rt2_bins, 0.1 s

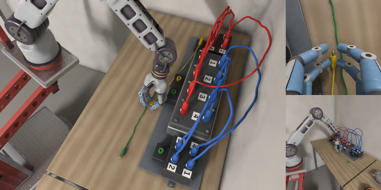R 419 -554 35, -31 -4 -95, -10 99 -1, 16, tips 18 -17 146, 18 15 145, -18 14 145, -18 -14 145. Base. Camera 30 -827 852, 41 34 -85, 64 -77 1

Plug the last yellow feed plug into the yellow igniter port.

0 128 128 126 128 128 128 216 128 128 128 128 129 129 128 130 129 128 126 129 128 128 128
